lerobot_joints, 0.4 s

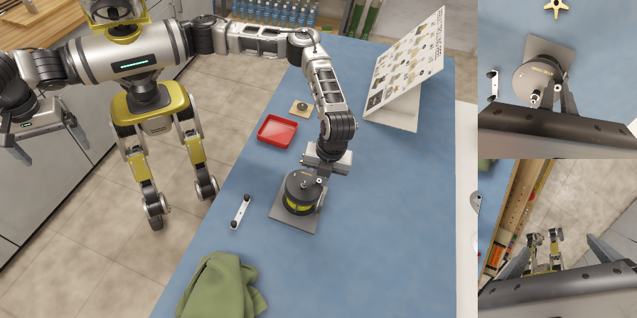R joints 138 53 -109 115 -56 97 -121, 344 -211 309, 0 0 -100, 0 -100 0, 110. L joints 96 52 -100 70 95 -87 158, 532 375 123, 1 0 -100, 64 77 1, 13. Torso joints 373. Base. Camera 862 25 793, -57 21 -79, 36 93 -2
{"right_j1.pos": 138.5, "right_j2.pos": 52.6, "right_j3.pos": -108.9, "right_j4.pos": 114.6, "right_j5.pos": -55.7, "right_j6.pos": 97.4, "right_j7.pos": -120.7, "right_grip.pos": 100, "left_j1.pos": 96.3, "left_j2.pos": 51.6, "left_j3.pos": -99.7, "left_j4.pos": 69.7, "left_j5.pos": 95.2, "left_j6.pos": -86.5, "left_j7.pos": 158.0, "left_grip.pos": 12, "t1.pos": 373.4, "forward.pos": 0.0, "left.pos": 0.0, "turn_left.pos": 0.0}

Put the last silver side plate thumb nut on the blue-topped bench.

{"right_j1.pos": 138.5, "right_j2.pos": 52.6, "right_j3.pos": -108.8, "right_j4.pos": 114.6, "right_j5.pos": -55.7, "right_j6.pos": 97.4, "right_j7.pos": -120.7, "right_grip.pos": 100, "left_j1.pos": 96.3, "left_j2.pos": 51.4, "left_j3.pos": -99.8, "left_j4.pos": 69.4, "left_j5.pos": 95.2, "left_j6.pos": -86.8, "left_j7.pos": 157.7, "left_grip.pos": 26, "t1.pos": 373.4, "forward.pos": 0.1, "left.pos": 0.0, "turn_left.pos": 0.0}
